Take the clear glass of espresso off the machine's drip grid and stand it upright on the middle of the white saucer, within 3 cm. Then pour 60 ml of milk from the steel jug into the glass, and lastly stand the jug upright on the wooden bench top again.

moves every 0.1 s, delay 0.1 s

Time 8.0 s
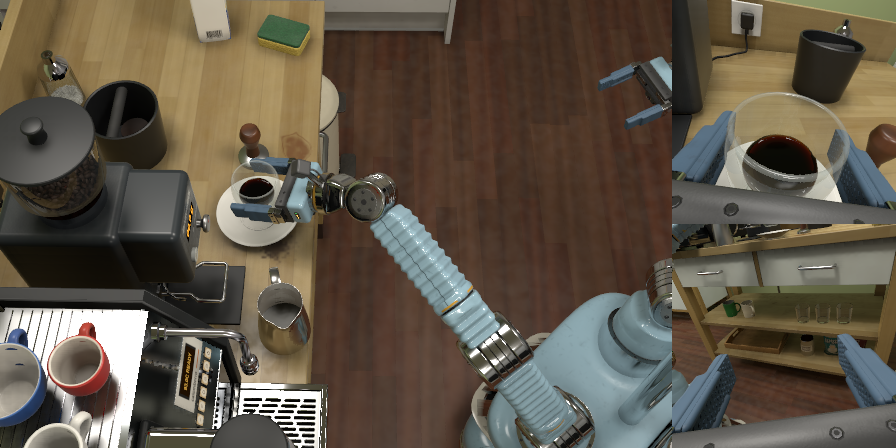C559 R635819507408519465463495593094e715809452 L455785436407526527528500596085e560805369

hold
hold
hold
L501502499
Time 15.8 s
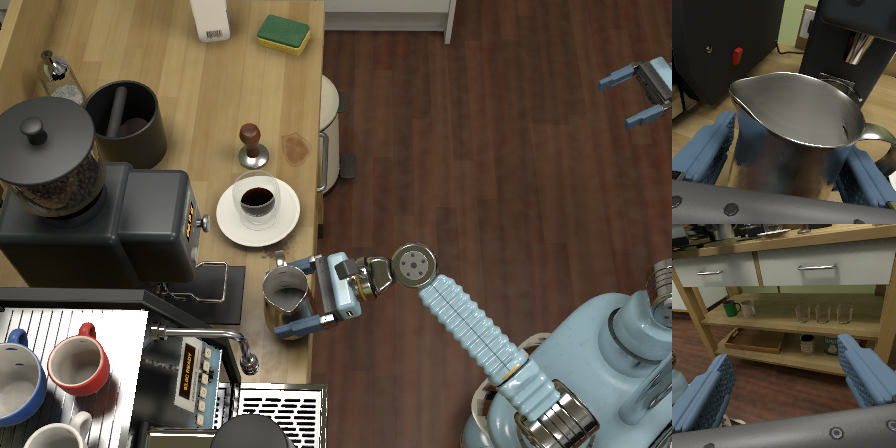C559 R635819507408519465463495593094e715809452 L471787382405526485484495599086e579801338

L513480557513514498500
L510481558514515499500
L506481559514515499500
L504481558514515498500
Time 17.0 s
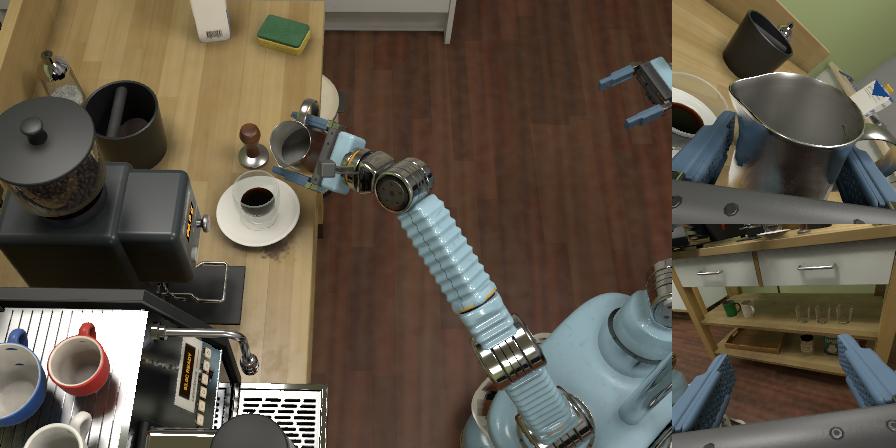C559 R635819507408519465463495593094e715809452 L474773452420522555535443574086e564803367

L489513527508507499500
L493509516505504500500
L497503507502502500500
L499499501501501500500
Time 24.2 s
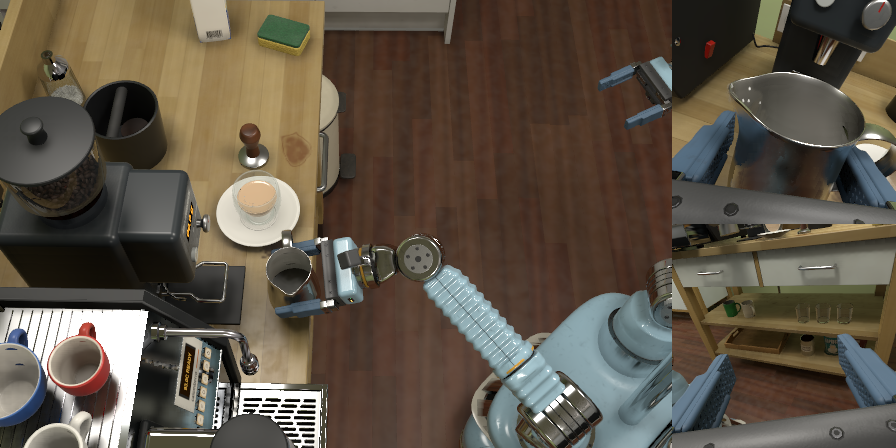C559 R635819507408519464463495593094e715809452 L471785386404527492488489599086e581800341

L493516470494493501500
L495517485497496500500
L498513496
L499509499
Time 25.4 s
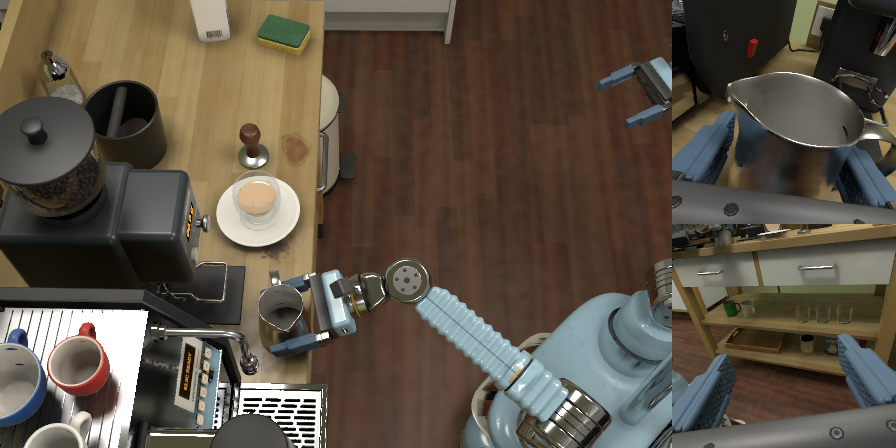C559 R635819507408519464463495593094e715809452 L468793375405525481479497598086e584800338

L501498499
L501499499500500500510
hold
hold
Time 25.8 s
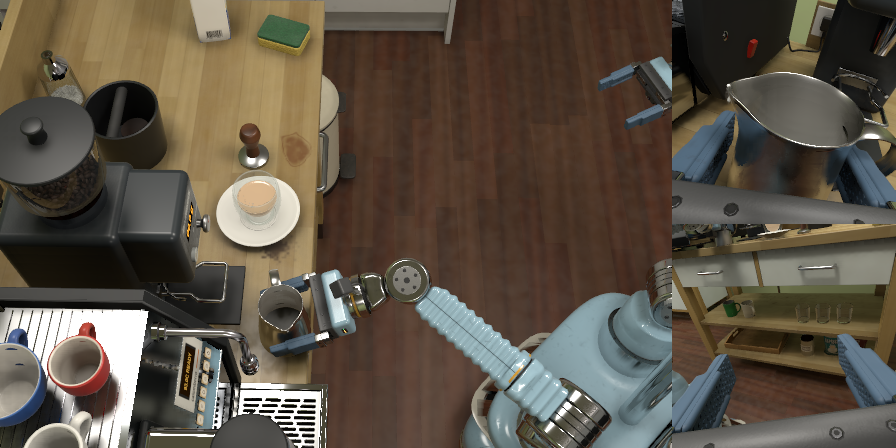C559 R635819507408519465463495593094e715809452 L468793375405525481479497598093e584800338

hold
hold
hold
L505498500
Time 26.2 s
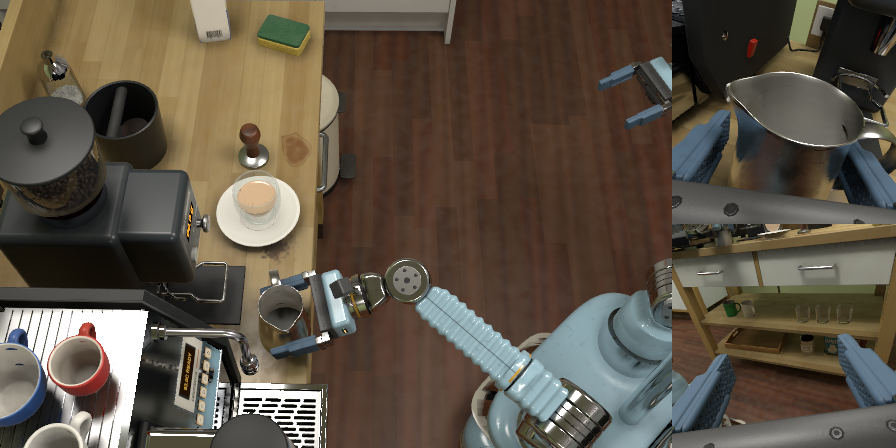C559 R635819507408519465463495593094e715809452 L468794375405525481479497598094e584800338

L511497502
L521494504
L530491506
L540488508
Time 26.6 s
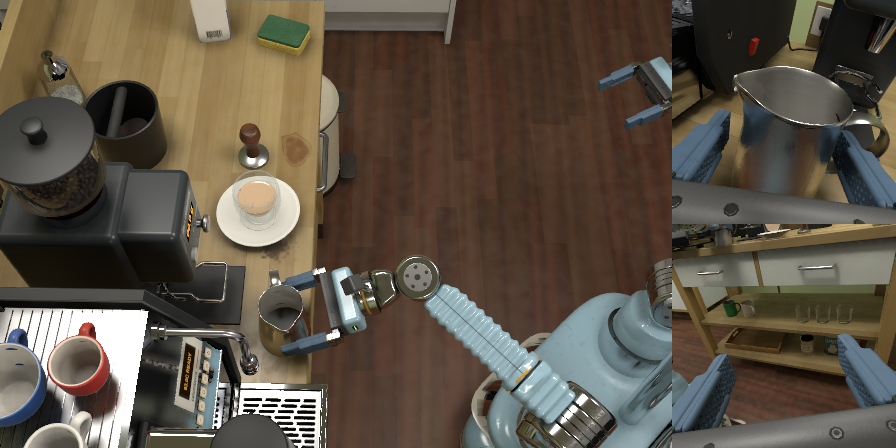C559 R635819507408519464463495593094e715809452 L474792376405525481479497598094e586800337

L545487508
L543487507500500500500
L538489506
L527492504
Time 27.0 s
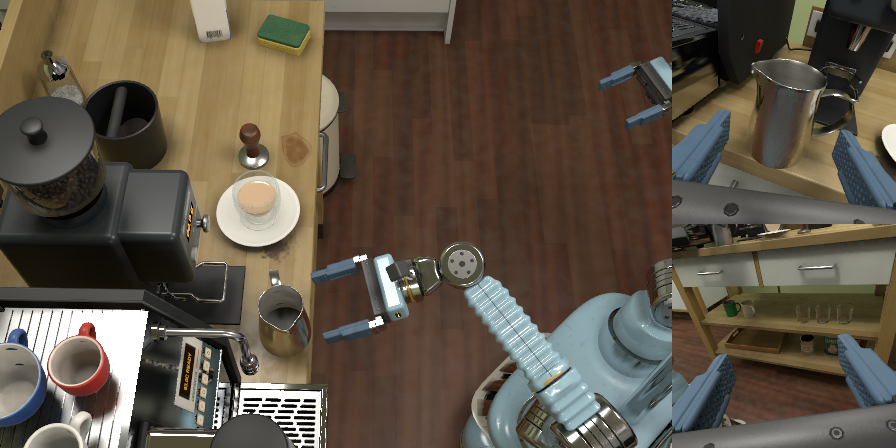C559 R635819507408519464463495593094e715809452 L490788380405524481480497598094e592800332

L517495503
L508497501
hold
hold
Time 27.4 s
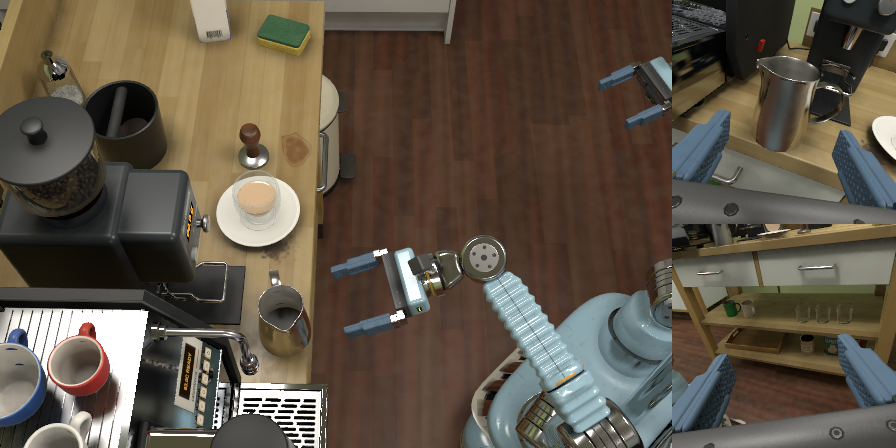C559 R635819507408519464463495593094e715809452 L497786381405524481479497598094e594801331

hold
hold
hold
hold
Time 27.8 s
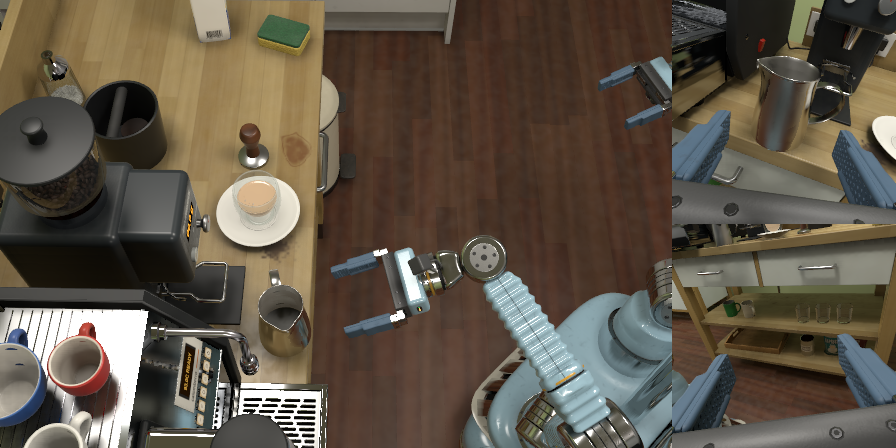C559 R635819507408518464463495593094e715809452 L497786381405524481479497598094e594801331

hold
hold
hold
hold
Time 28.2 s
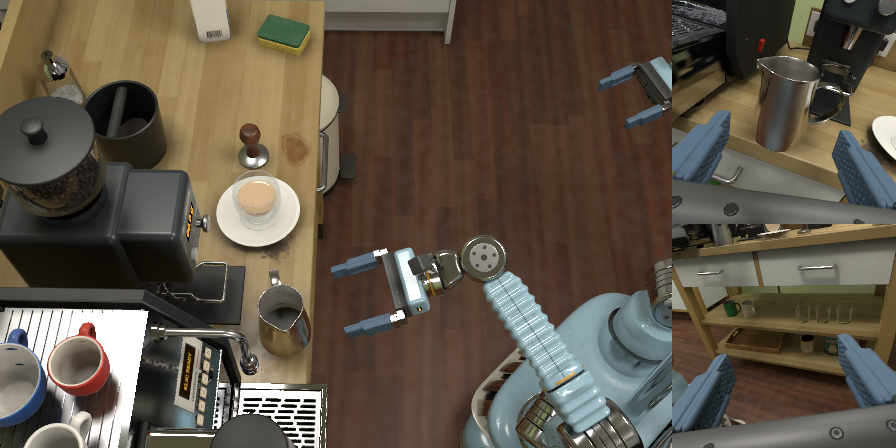C559 R635819507408518464463495593094e715809452 L497786381405524481479497598094e594801331

hold
hold
hold
hold
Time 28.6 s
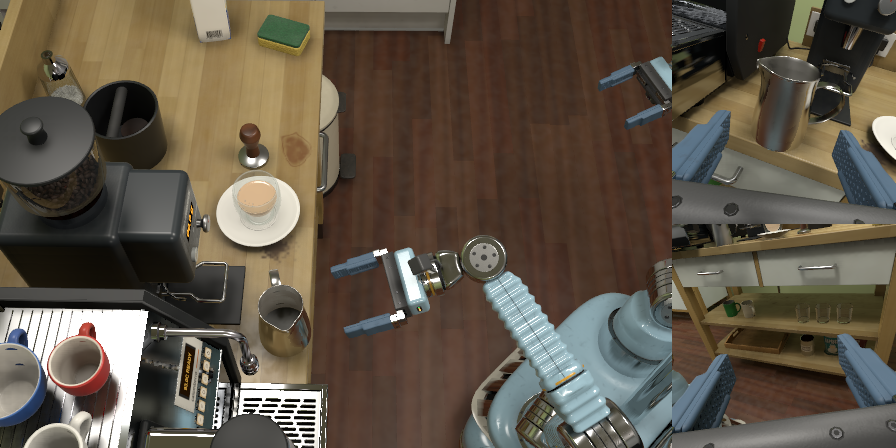C559 R635819507408519464463495593094e715809452 L497786381405524481479497598094e594801331

hold
hold
hold
hold
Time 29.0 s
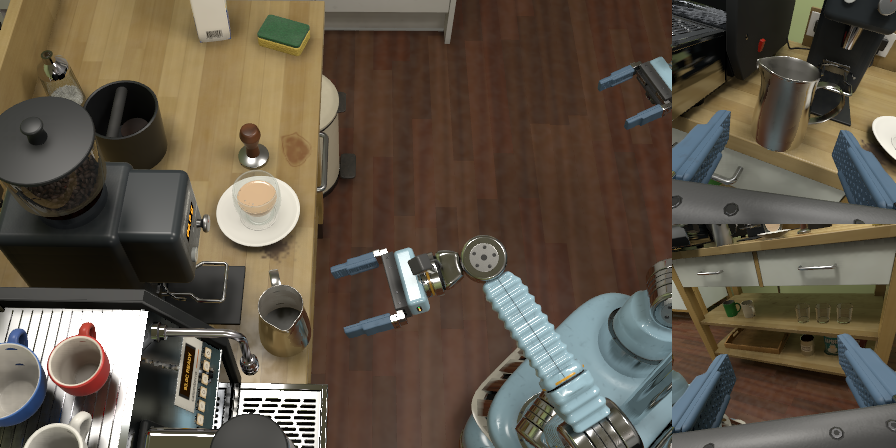C559 R635819507408519464463495593094e715809452 L497786381405524481479497598094e594801331

done
